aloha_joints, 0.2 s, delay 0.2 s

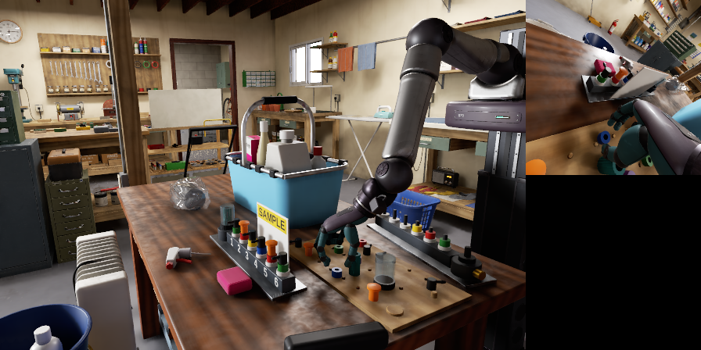R joints -6 82 11 66 96 -39 -56, 672 47 48, 0 0 -100, 69 -72 0, 32, tips 15 23 124, 24 70 125, 6 71 126, -10 41 65, -22 39 60. Torso joints 846. Base. Camera 1165 652 435, -44 -87 -22, -89 45 -3
[-0.108, 1.435, 0.191, 1.151, 1.673, -0.683, -0.974, 0.34, 0.015, 0.023, 0.124, 0.024, 0.070, 0.125, 0.006, 0.071, 0.126, -0.010, 0.041, 0.065, -0.022, 0.039, 0.060, 0.846, 0.000, 0.000, 0.000]

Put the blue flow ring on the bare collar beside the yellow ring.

[-0.115, 1.485, 0.187, 1.109, 1.661, -0.678, -0.959, 0.34, 0.016, 0.022, 0.124, 0.024, 0.070, 0.126, 0.006, 0.070, 0.126, -0.010, 0.041, 0.065, -0.021, 0.039, 0.059, 0.846, 0.000, 0.000, 0.000]
